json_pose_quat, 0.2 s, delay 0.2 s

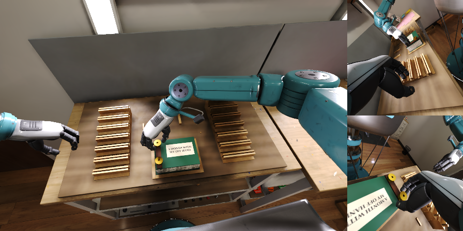R 405 -17 888, 0 -1 -100, -32 95 -1, 27, tips 15 26 124, 24 68 126, 6 68 125. L 413 264 944, 0 0 -100, -26 96 0, 33, tips 15 -23 124, 24 -71 125, 7 -70 126. Base. Head -12 52. Camera 133 -16 1382, 60 -13 -79, -20 -98 0
{"right": {"position": [0.405, -0.017, 0.888], "rotation": [0.001, 0.164, -0.987, 0.004], "gripper": 0.027, "thumb": [0.015, 0.026, 0.124], "index": [0.024, 0.068, 0.126], "middle": [0.006, 0.068, 0.125]}, "left": {"position": [0.413, 0.264, 0.944], "rotation": [0.000, 0.134, -0.991, -0.002], "gripper": 0.033, "thumb": [0.015, -0.023, 0.124], "index": [0.024, -0.071, 0.125], "middle": [0.007, -0.070, 0.126]}, "base": [0.000, 0.000, 0.000], "head": [-0.206, 0.907]}

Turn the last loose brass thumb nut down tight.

{"right": {"position": [0.404, -0.016, 0.888], "rotation": [0.000, 0.538, -0.843, 0.000], "thumb": [0.014, 0.026, 0.124], "index": [0.023, 0.068, 0.126], "middle": [0.006, 0.067, 0.125]}, "left": {"thumb": [0.015, -0.022, 0.124], "index": [0.023, -0.071, 0.125]}, "head": [-0.208, 0.906]}
